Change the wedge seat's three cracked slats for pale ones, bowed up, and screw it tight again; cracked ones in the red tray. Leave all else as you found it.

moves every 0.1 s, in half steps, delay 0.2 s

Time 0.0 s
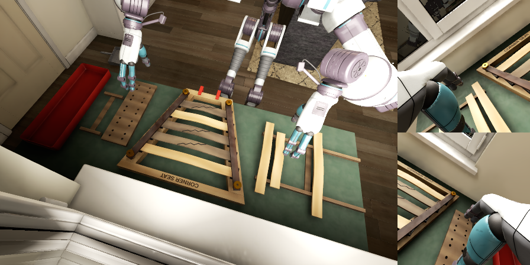C562 R444647394500600500464500407119t521486652i530630654m506630655e422627525 L585648328500600500537500593119t522514652i530370654m506370654e696646373

hold
R500494500e499490502 L500492500e493506502
R500478500e499470504 L500476500e480510505
R500458500e499452504 L500460500e471504506
R500448500e499446504 L500452500e469496506
R500450500e499450502 L500450500e471492506
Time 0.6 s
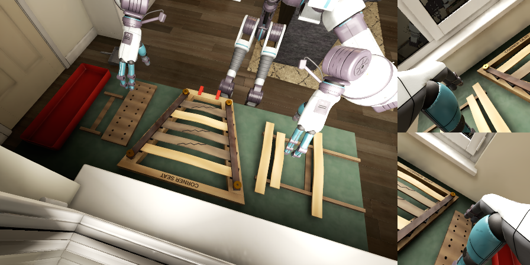C562 R444644394500600499464500407119t521486652i530630654m506630655e422624525 L585644328499600500537500593119t522514652i530370654m506370654e694647374

R500458500e501454502 L500458500e474490509
R500474500e501466502 L498476501e476500510
R500492500 Le481512507
L500504500
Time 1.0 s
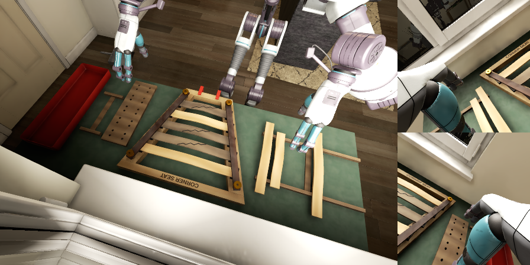C562 R444635394500600499464500407119t521486652i530630654m506630655e422614525 L585635328499600500537500593119t522514652i530370654m506370654e688645375

hold
R500498500
hold
hold
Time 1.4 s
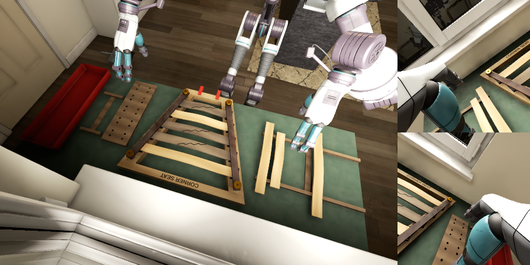C562 R444634394500600500464500407119t521486652i530630654m506630655e422612526 L585635328500600500537500593119t522514652i530370654m506370654e686647376

B500497501
B499492503
B498486505
B497482507
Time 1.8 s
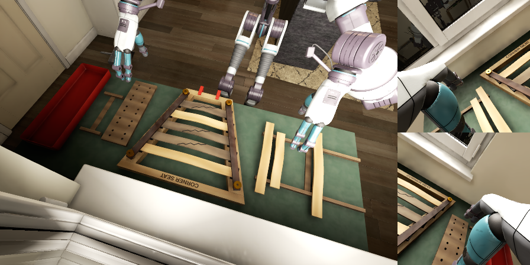C562 R444634394500600500465500406119t521486652i530630654m506630655e421612526 L585635328500600500537500593119t522514652i530370654m506370654e685647376

B497477508
B496473509
B496469511
B496466512
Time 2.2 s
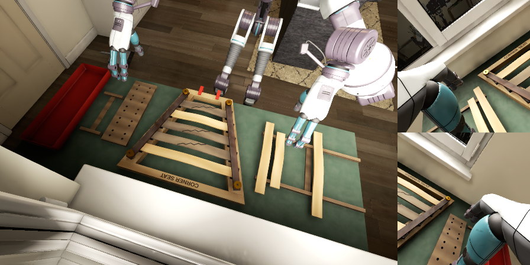C562 R439634395500600500466500406119t521486652i530630654m506630655e415612526 L582635332500600500535500594119t522514652i530370654m506370654e682647381

B495464513
B495462514
B495461514
B495461514
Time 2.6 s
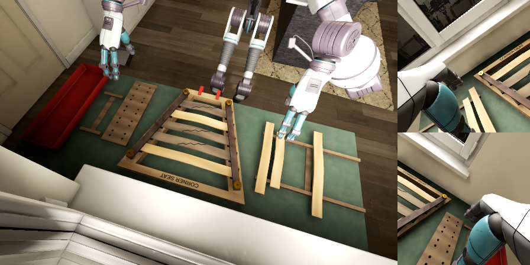C562 R430634397500600500470500405119t521486652i530630654m506630655e402612527 L575635338500600500532500595119t522514652i530370654m506370654e674647391

B495461514
B495462514
B495463513
B495466512
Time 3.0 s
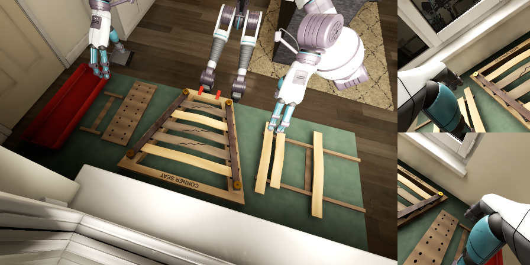C562 R421634398500600500474500404119t521486652i530630654m506630655e388612527 L568635345500600500528500596119t522514652i530370654m506370654e664647402

B496469512
B497473510
B497476509
B497481507
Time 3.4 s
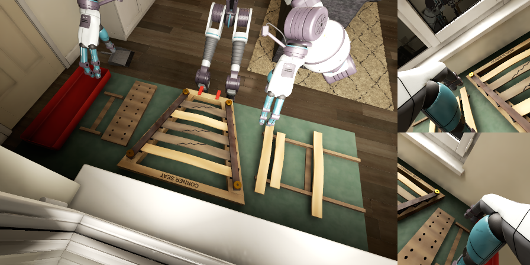C562 R412634399500600499477500403119t521486652i530630654m506630655e374612526 L561635351500600500525500597119t522514652i530370654m506370654e655647411

B498486505
B499491503
hold
hold
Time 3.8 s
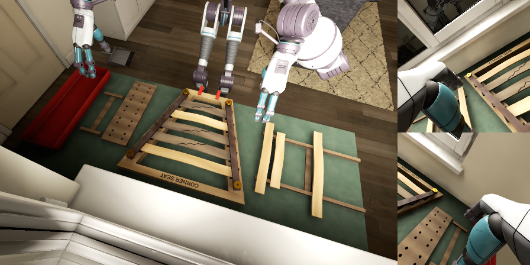C562 R408634399501600499479500402119t521486652i530630654m506630655e367612525 L557634354500600500523500597119t522514652i530370654m506370654e650647417

hold
hold
hold
hold
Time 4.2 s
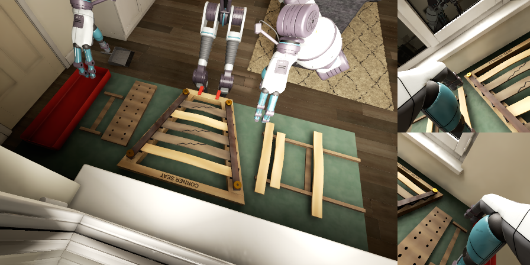C562 R408634398500600500479500402119t521486652i530630654m506630655e366612525 L558635354500600500523500597119t522514652i530370654m506370654e649647417

hold
L500500500
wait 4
Li502500500m501500500
Li503500500m502500500
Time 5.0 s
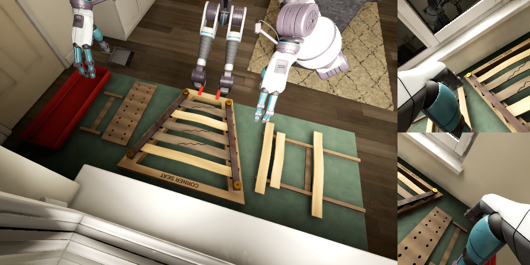C562 R408634399500600500479500402119t521486652i530630654m506630655e366612525 L557635354500600500523500597119t522514652i530370654m506370654e649647417

Li503500500m503500500
hold
hold
hold
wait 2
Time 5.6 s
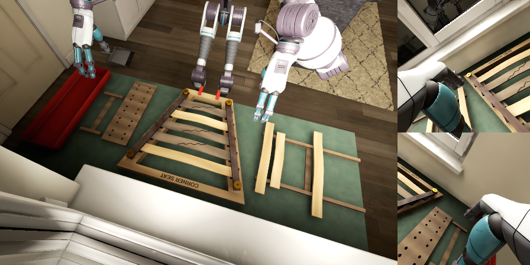C562 R408634399500600500479500402119t521486652i530630654m506630655e366612525 L557635354500600500523500597119t522514652i533371654m509370654e649647417

hold
Ri502500500m501500500
Ri503500500m502500500
Ri503500500m503500500
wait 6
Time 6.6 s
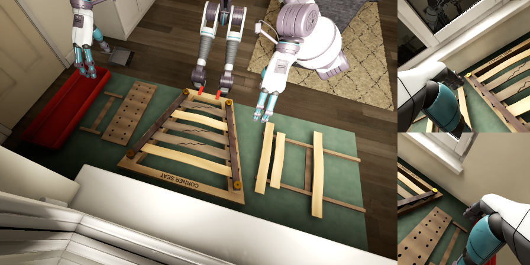C562 R408634399500600500479500402119t521486652i533629654m509630655e366612525 L557635354500600500523500597119t522514652i533371654m509370654e649647417

R504502501501500498500
R508502500502500494500
R513504499501502490500
R516506501501502488500e499496502
R520506502503502484500e499494502
R525506501504502480500e499496502
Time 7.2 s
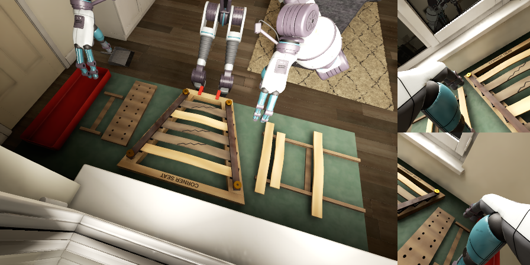C562 R410635399505600500478501402119t521486652i533629654m509630655e366612525 L557635354500600500523500597119t522514652i533371654m509370654e649647417

R531506501504504478500e498494501
R535506502505506474500
R537504502506506471500
R539502503506506466500e501496504
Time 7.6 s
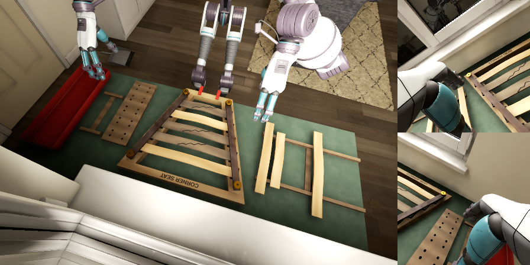C562 R416636399519598503477507403119t521486652i533629654m509630655e366611525 L557635354500600500523500597119t522514652i533371654m509370654e649647417

R543502504508508465500e498490506
R546498505509510461500e499488504
R549496504512512460500e497492503
R547490503513514456500e499492504
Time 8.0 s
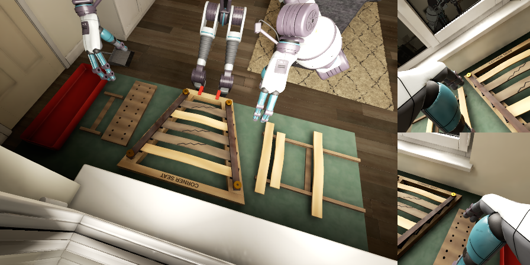C562 R426636400542591506475518405119t521486652i533629654m509630655e366611525 L557635354500600500523500597119t522514652i533371654m509370654e649646417

R548484501514516452500e498492506
R546478501516518451500e499492504
R544474500519518449500e499496502
R541468495522520446500e499494504
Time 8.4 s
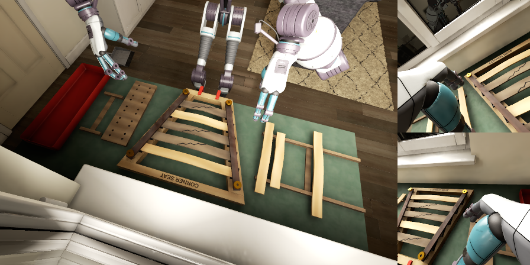C562 R437633401569572508474535410119t521486652i533629654m509630655e365609526 L557635354500600500523500597119t522514652i533371654m509370654e649647417

R536464492522522444500e499492504
R530460490525524443500e498490506
R522456488530526440500e499492504
R514450481532526439500e499492504
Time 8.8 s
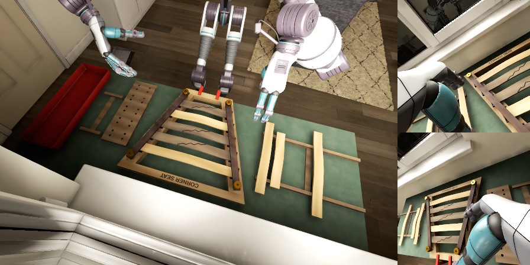C562 R446625399591540506479558421119t521486652i533629654m509630655e365608526 L557635354500600500523500597119t522514652i533371654m509370654e649647417

R507450477535528437500e499492502
R496448472535530437500e500494508
R485450466537530436500e500496508
R475452464540530434500e500494506
